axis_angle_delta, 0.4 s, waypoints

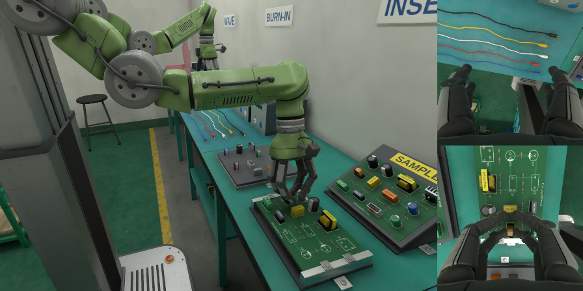R 453 -306 871, 0 -24 -97, -100 -1 0, 6, tips 18 -11 146, 18 11 147, -18 11 146, -18 -12 147. L 429 348 1017, -1 0 -100, 18 -98 0, 126, tips 18 74 147, 18 -74 147, -18 -74 147, -18 74 147. Base. Camera 165 -694 1227, 25 86 -44, 96 -29 -3

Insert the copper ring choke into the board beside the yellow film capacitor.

right position: 0.0 0.1 -0.7; gripper: 0.6; thumb: 0.0 0.0 0.0; index: 0.0 0.0 -0.1; middle: 0.0 -0.8 -0.4; ring: 0.0 0.8 -0.3
left position: 0.0 0.0 0.0
base: 0.0 0.0 0.0
